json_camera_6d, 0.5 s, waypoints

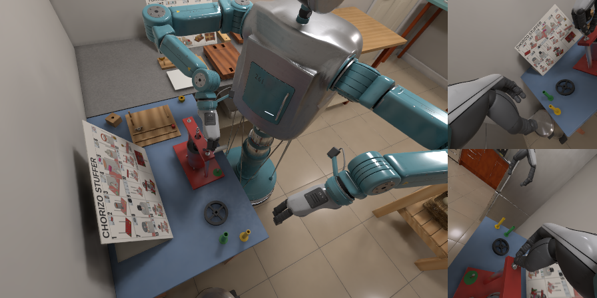R -42 -7 732, -8 63 77, 12 77 -62, 0, tips 15 40 124, 16 53 125, 7 45 63. L 174 169 559, -10 55 83, 93 -24 27, 52, tips 15 -13 124, 21 -80 125, 4 -80 125. Base. Camera 840, 10 -55 -83
{"right": {"position": [-0.042, -0.007, 0.732], "rotation": [0.990, -0.044, 0.134, 0.119, 0.775, -0.621], "gripper": 0.000, "thumb": [0.015, 0.040, 0.124], "index": [0.016, 0.053, 0.125], "middle": [0.007, 0.045, 0.063]}, "left": {"position": [0.174, 0.169, 0.559], "rotation": [-0.351, -0.799, 0.487, 0.931, -0.243, 0.272], "gripper": 0.052, "thumb": [0.015, -0.013, 0.124], "index": [0.021, -0.080, 0.125], "middle": [0.004, -0.080, 0.125]}, "base": [0.000, 0.000, 0.000]}

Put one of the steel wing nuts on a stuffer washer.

{"right": {"position": [-0.043, -0.004, 0.737], "rotation": [0.990, -0.046, 0.135, 0.121, 0.773, -0.623], "gripper": 0.000, "thumb": [0.017, 0.054, 0.118], "index": [0.019, 0.039, 0.120], "middle": [0.006, 0.045, 0.063]}, "left": {"position": [0.174, 0.169, 0.559], "rotation": [-0.351, -0.800, 0.487, 0.931, -0.243, 0.272], "gripper": 0.052, "thumb": [0.015, -0.013, 0.124], "index": [0.021, -0.081, 0.125], "middle": [0.004, -0.081, 0.125]}, "base": [0.000, 0.000, 0.000]}
